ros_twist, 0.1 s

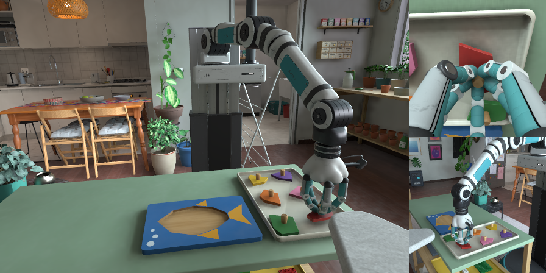R 718 233 41, 0 0 -100, 65 -76 0, 11, tips 0 -13 146, 13 -4 146, 8 12 146, -8 11 145, -12 -4 146. Base. Camera 1299 -79 416, -96 1 -28, 2 100 -3

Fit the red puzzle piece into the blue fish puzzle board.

twist: {linear: {x: -0.003, y: -0.001, z: 0.091}, angular: {x: 0.00, y: 0.00, z: 0.00}}
gripper: {position: 0.000}
thumb: {thumb_x: 0.000, thumb_y: 0.000, thumb_z: 0.000}
index: {index_x: 0.000, index_y: 0.000, index_z: 0.000}
middle: {middle_x: -0.002, middle_y: -0.010, middle_z: -0.009}
ring: {ring_x: 0.009, ring_y: -0.006, ring_z: -0.007}
little: {little_x: 0.000, little_y: 0.000, little_z: 0.000}
cmd_vel: {linear: {x: 0.000, y: 0.000}, angular: {z: 0.00}}
